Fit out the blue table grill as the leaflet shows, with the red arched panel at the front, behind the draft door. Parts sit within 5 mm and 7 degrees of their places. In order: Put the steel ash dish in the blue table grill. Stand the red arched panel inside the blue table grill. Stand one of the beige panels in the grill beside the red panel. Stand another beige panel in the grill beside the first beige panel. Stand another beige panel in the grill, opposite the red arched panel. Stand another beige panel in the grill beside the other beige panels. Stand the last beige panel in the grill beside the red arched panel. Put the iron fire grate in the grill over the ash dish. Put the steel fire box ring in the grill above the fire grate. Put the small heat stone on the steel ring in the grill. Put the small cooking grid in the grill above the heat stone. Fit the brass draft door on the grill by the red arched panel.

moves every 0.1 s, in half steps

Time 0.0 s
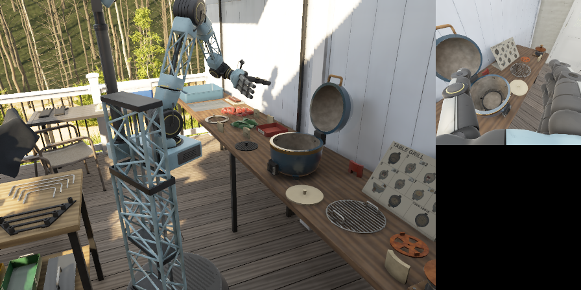C523 R549593667578529445441505419152t500408676i530590678m500590678r470590678e467496624

hold
B501500498
B503500493
B506500486
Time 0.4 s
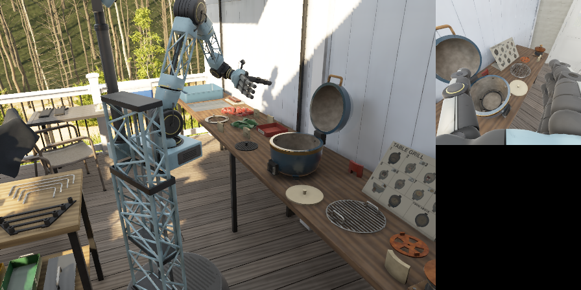C523 R550592666578529444440505420152t500408676i530590678m500590678r470590678e468496624

B509500479
R501500498 B513500471
R501500498 B516499465
B518499458
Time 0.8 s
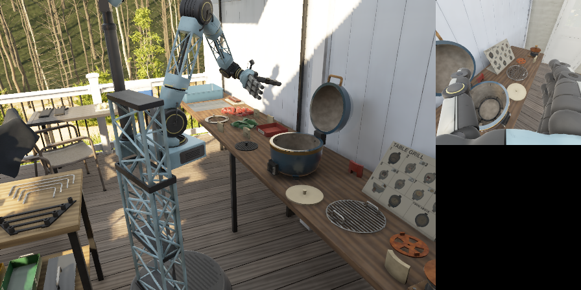C523 R562593658572529437433505426152t500408676i530590678m500590678r470590678e475496623

B521499453
R501500498 B523499448
B526499443
B528498437
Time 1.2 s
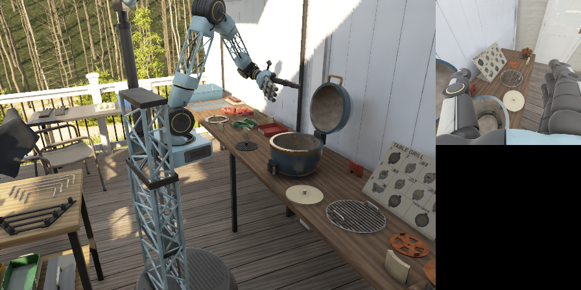C523 R581593641561529426422505437152t500408676i530590678m500590678r470590678e488496621

R501500498 B530498432
B531498430
B533498428
B534498424
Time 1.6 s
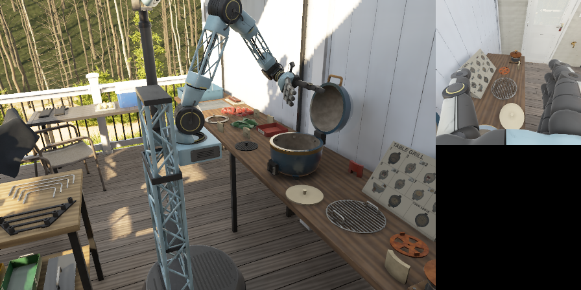C523 R601593614544529415410505456152t500408676i530590678m500590678r470590678e506496615

R501500498 B535497422
B535497420
B535497421
B535497422
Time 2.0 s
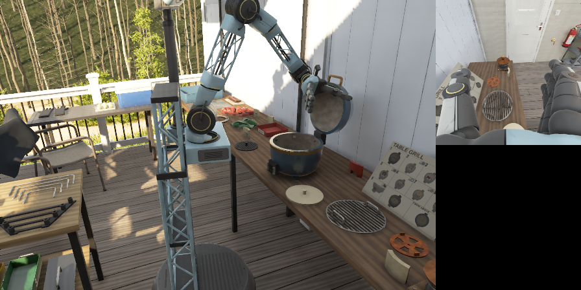C523 R615593579522529407402505479152t500408676i530590678m500590678r470590678e523496603

B535497422
B535497423
B534497425
B533497428
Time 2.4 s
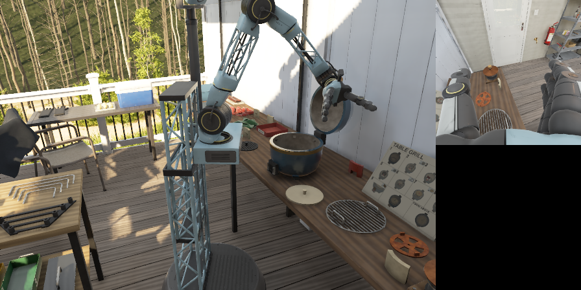C523 R621593548502529404400505499152t500408676i530590678m500590678r470590678e538496588

B531497431
B529498435
B527498440
B526498443
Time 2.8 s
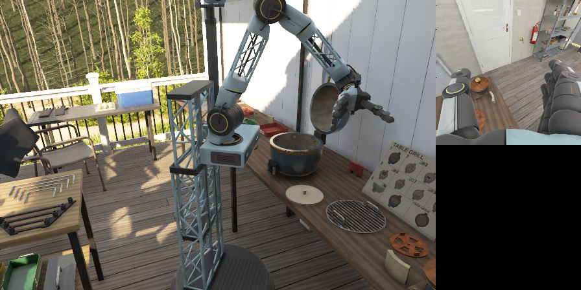C523 R620593514481529406402505521152t500408676i530590678m500590678r470590678e547496573

B524498448
R500500500 B521498455
B517499460
B514499466
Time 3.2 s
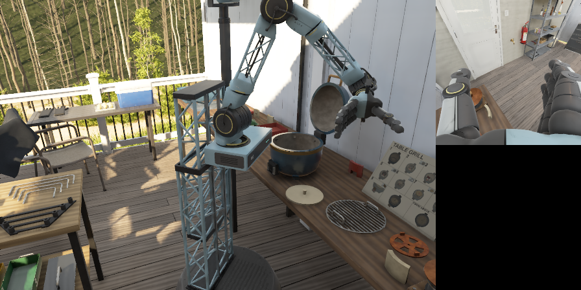C523 R616593494469529410406505534152t500408676i530590678m500590678r470590678e551496561

B512499471
B510499478
R502500501 B506499485
R502498504 B502499492
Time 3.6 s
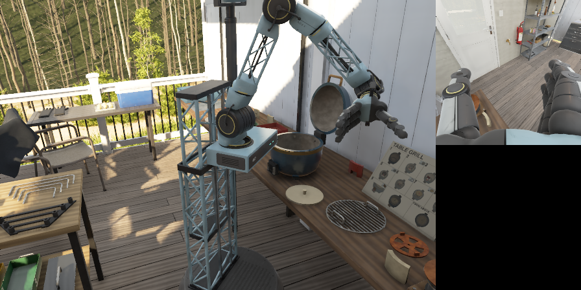C523 R614593486464529411408505539152t500408676i530590678m500590678r470590678e553496556

R499498504
R499500502
hold
hold
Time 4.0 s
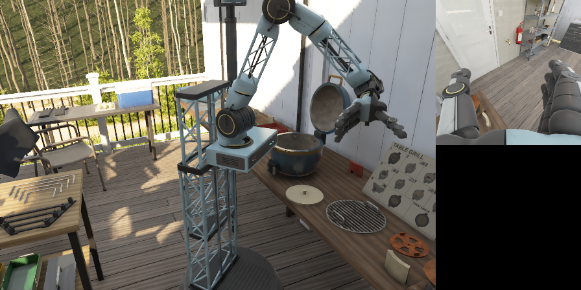C523 R614593485464529411408505539152t500408676i530590678m500590678r470590678e553496556

hold
hold
hold
R503506528507492495500t500502500i500498500m500498500r500498500 B500500500
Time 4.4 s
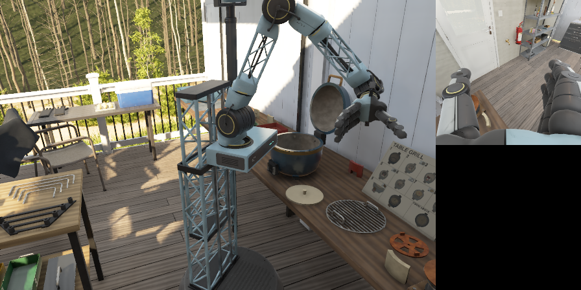C523 R614593486464530411408505539152t500408676i530590678m500590678r470590678e553496555

R508514560513484490500t500506500i500494500m500494500r500494500
R508518593516480487500t500509500i500491500m500491500r500491500
R508528611516480487500t500510500i500490500m500490500r500490500
R505532619516480487500t500510499i500490499m500490499r500490499
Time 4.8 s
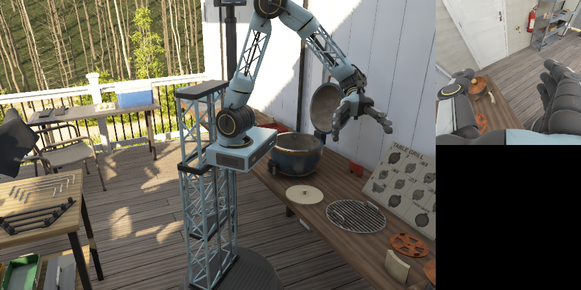C523 R616598506481541411404510525137t500418677i530579679m500579679r470579679e545492565

R502530622518480487500t500508499i500490499m500490499r500490499
R500528622520482488500t500507500i500490500m500490500r500490500
R498528624519486489500t500506500i500490500m500490500r500490500
R498528624519488489500t500507500i500489500m500489500r500489500
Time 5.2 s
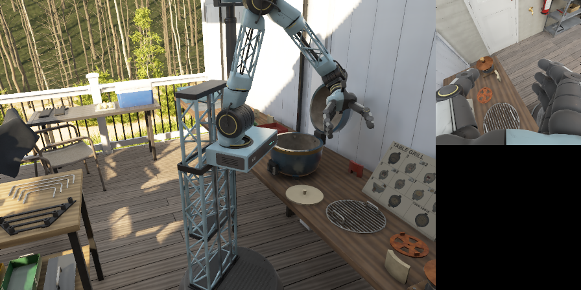C523 R616605533497553415402517514116t500427676i530566678m500566678r470566678e538489575

R497528623520492488500t500508500i500489500m500489500r500489500
R495526622527500486500t500508499i500489500m500489500r500489500
R496526620532508485500t500509499i500489500m500489500r500489500
R496524620534516483500t500509500i500488500m500488500r500488500
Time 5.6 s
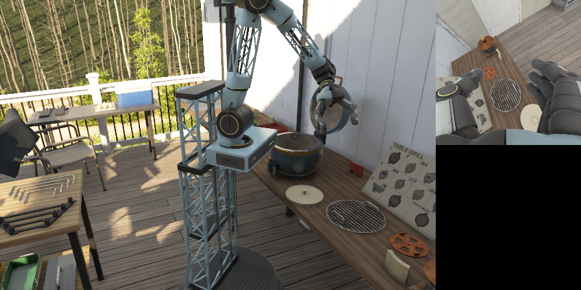C523 R616611559503567426405525519093t500436676i530552678m500552678r470552678e533488581

R495524622537522483500t500510500i500488500m500488500r500488500
R494524620539526483500t500510500i500488500m500488500r500488500
R494524620542530482500t500510500i500489500m500489500r500489500
R492524619544536484500t500510500i500489500m500489500r500489500
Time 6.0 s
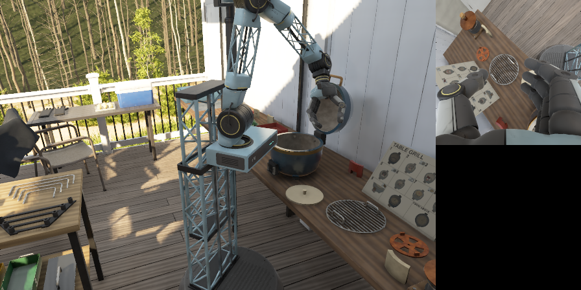C523 R614617586501585447415529545069t500447676i530539678m500539678r470539678e531487583

R494524620544542486500t500511500i500495500m500495500r500495500
R492524619543546491500t500511500i500495500m500495500r500495500
R492526619543550494500t500512500i500496500m500496500r500496500
R492526619541552497500t500512500i500496500m500496500r500496500
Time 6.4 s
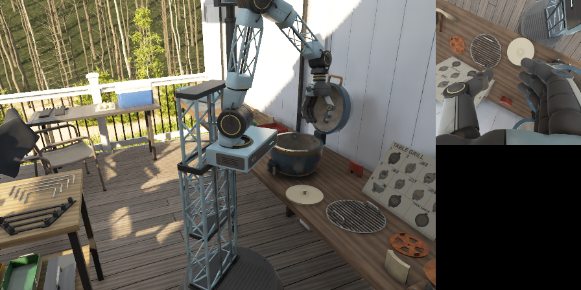C523 R612621609495596471435519573052t500457676i530533678m500533678r470533678e534488583

R492526619540552501500t500503500e541508481
R494526620537552504500t500510498i500493499m500493499r500493499
R493528617535554507500t500502500i500499500m500499500r500499500
R491530621531552509500t500503500i500499500m500499500r500499500
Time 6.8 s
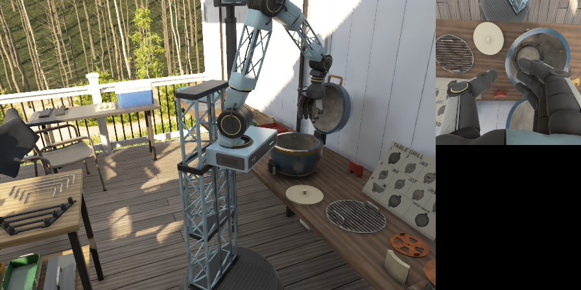C523 R610627635487599499468497595038t500466675i530528678m500528678r470528678e544490580

R492530622528548512500t500501500i500503500m500503500r500503500
R492530622526546513500
R491532621521546512500t500501500
R490532622517542511500
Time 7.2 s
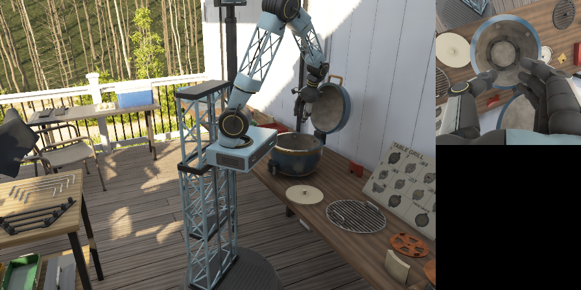C523 R607635665482596522506479597041t500467675i530531678m500531678r470531678e559495581

R491534621514540511500
R493536617511540512500
R492536616510538510500
R492538616505536507500e560536553
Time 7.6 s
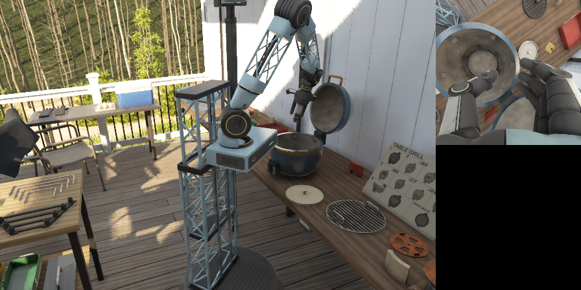C523 R606641687482593532532475591041t500467676i530531678m500531678r470531678e573502590

R491542613502538507500e567544551
R494544610501538506500e561548559
R493546605498536503500e549546570
R493548599494534501500e535544581
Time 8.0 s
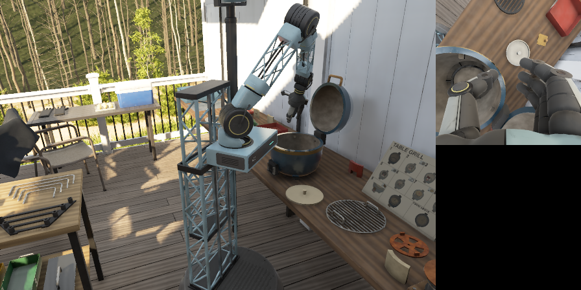C523 R604652714488593534558479579041t500467676i530531678m500531678r470531678e585511604

R496550592492534501500e520540590
R498554586490536500500e511542596
R499558578487536497500e507546600
R498566573483536496500e505552603
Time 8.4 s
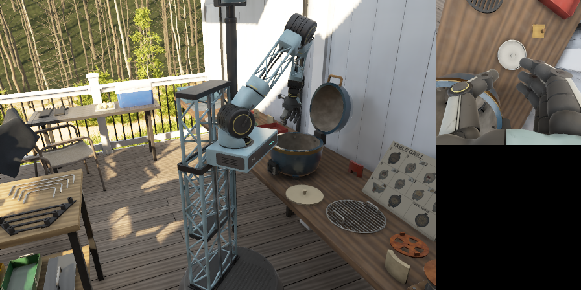C523 R603664731495596527576486563041t500467676i530531678m500531678r470531678e589521624

R499572568480536497500e506562605
R501582560480536497500e510572600
R504590552479538494500e500574602
R504596539479534494500e486572604
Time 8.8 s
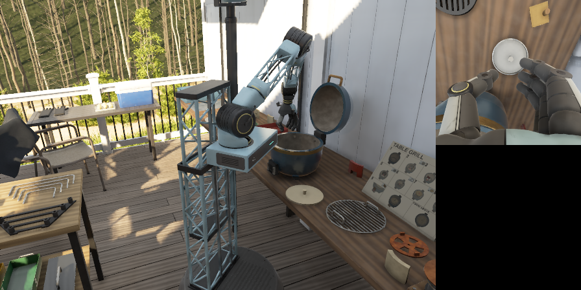C523 R604682743502599512590493542041t500467676i530531678m500531678r470531678e591536645

R502598527481530495500e478570598
R503580512487522494500e482556570
R505552504492514497500e488536541
R503526500497508498500e493518522
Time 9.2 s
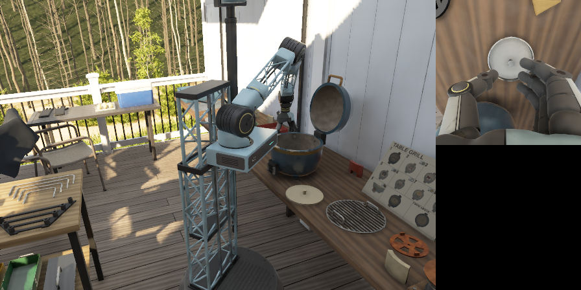C523 R604696746505600502595495530041t500467676i530531678m500531678r470531678e589548660

R500516500
R500508500500502497500
hold
R501498498500500500500
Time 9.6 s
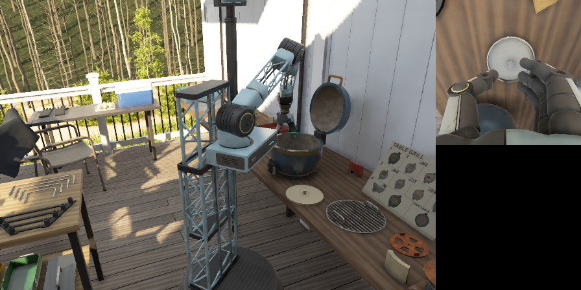C523 R604698746506600502596494528041t500467676i530531678m500531678r470531678e588549662

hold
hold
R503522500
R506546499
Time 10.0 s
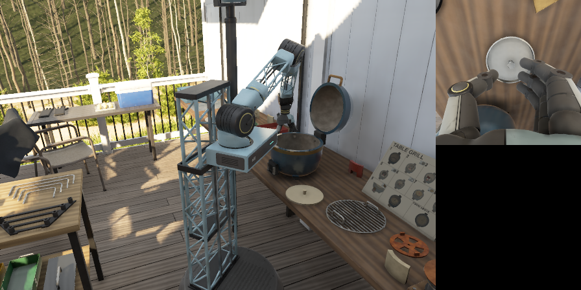C523 R604701746506600502596494529041t500467676i530531678m500531678r470531678e588550662

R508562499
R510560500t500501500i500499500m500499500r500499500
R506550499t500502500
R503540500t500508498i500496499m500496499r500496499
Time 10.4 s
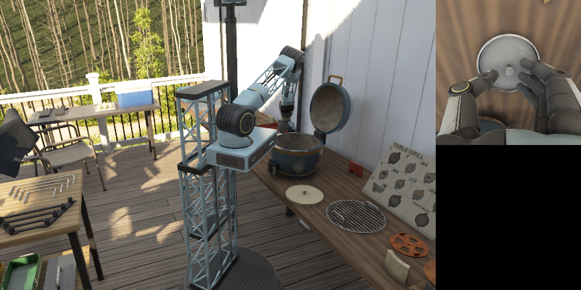C523 R606713746505600502596494528039t500468676i530530678m500530678r470530678e590559666

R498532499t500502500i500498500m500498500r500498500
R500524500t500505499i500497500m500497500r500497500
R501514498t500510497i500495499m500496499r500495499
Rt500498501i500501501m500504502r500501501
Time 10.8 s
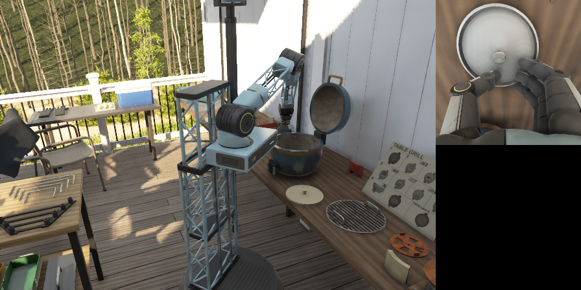C523 R606717746506600502596494529025t500476674i530526677m500524676r470526677e590562668

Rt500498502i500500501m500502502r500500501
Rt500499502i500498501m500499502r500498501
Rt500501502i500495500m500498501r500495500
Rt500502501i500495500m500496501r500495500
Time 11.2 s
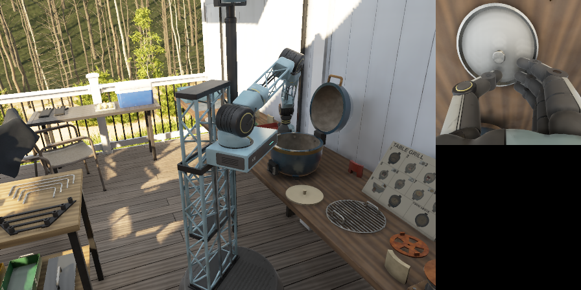C523 R606717746505600502596494529024t500475675i530524678m500522678r470524678e590562668

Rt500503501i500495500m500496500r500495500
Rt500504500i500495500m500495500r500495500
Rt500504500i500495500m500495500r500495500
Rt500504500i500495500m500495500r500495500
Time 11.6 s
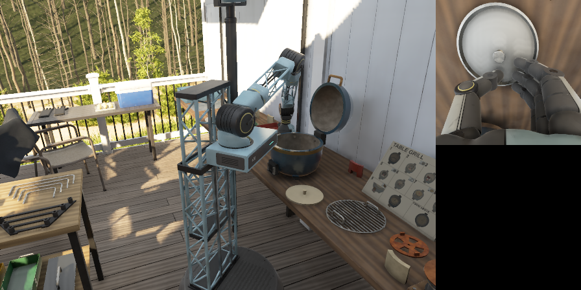C523 R606717746505600502596495528015t500478675i530518678m500517678r470519678e591562668

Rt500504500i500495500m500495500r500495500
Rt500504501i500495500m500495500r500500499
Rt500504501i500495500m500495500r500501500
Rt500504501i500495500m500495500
